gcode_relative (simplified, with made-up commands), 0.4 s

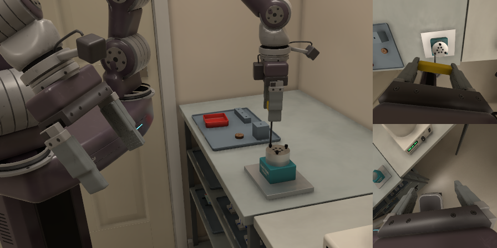R 322 -245 280, 47 11 -87, 8 -99 -8, 94. L 428 232 187, -2 0 -100, 35 -94 0, 75. Base. Camera 601 -594 503, -41 83 -38, 91 41 -7

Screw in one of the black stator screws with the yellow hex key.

T1 G91 G1 X0.3 Y0.0 Z-0.1
T2 G91 G1 X-0.7 Y0.4 Z3.0 A0.6 B-0.3 C42.2 S64.8
